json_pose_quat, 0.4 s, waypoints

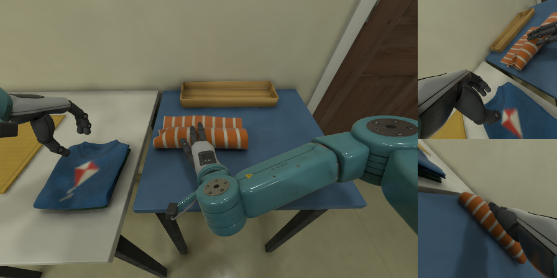R 509 28 11, 40 7 -92, 90 17 40, 30, tips 56 104 74, 27 144 97, 4 154 102. L 486 302 128, -1 0 -100, -99 14 1, 49, tips 15 -15 124, 21 -79 125, 4 -79 125. Base. Head 1 48. Camera 229 1 422, 67 1 -74, 2 -100 0
{"right": {"position": [0.509, 0.028, 0.011], "rotation": [0.134, 0.626, 0.752, 0.156], "gripper": 0.030, "thumb": [0.056, 0.104, 0.074], "index": [0.027, 0.144, 0.097], "middle": [0.004, 0.154, 0.102]}, "left": {"position": [0.486, 0.302, 0.128], "rotation": [0.002, 0.657, -0.754, -0.003], "gripper": 0.049, "thumb": [0.015, -0.015, 0.124], "index": [0.021, -0.079, 0.125], "middle": [0.004, -0.079, 0.125]}, "base": [0.000, 0.000, 0.000], "head": [0.018, 0.839]}

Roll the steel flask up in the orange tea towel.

{"right": {"position": [0.507, 0.027, 0.002], "rotation": [0.133, 0.627, 0.751, 0.157], "middle": [0.004, 0.153, 0.102]}, "left": {"gripper": 0.050, "thumb": [0.016, -0.014, 0.124]}}
